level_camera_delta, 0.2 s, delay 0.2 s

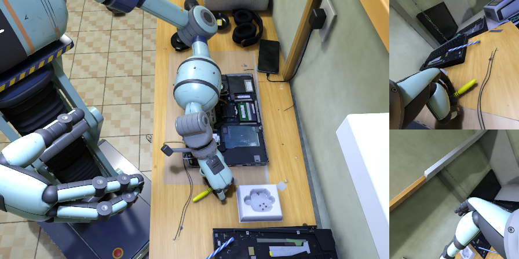R -105 322 184, 69 32 65, 67 8 -74, 96, tips 15 -12 123, 21 106 124, 4 106 125, -13 107 122. L 62 817 340, 5 100 3, -61 1 79, 0, tips 18 -35 106, 20 -55 108, 6 -45 62, -10 -43 56. Camera 814, 1 84 55, 100 -1 0

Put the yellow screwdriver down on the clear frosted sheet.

R500500500 L501502500503500497499t500501500i500499500r500500500
